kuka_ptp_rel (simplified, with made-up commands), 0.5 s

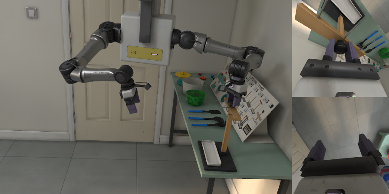R joints 65 20 -73 104 -103 85 -16, 454 29 263, -8 32 -94, 99 9 -6, 94. L joints 16 83 -13 113 -96 96 -27, 392 501 324, 0 1 -100, -77 -63 0, 32. Torso joints 437. Base. Camera 1767 297 932, -90 -15 -42, -19 98 6

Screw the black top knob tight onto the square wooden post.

R: PTP_REL {A1 0.05, A2 0.00, A3 0.03, A4 0.02, A5 0.05, A6 0.04, A7 0.03}
L: PTP_REL {A1 1.03, A2 0.70, A3 -1.53, A4 0.08, A5 0.40, A6 -0.86, A7 -61.00}
L: GRIP(24.3)
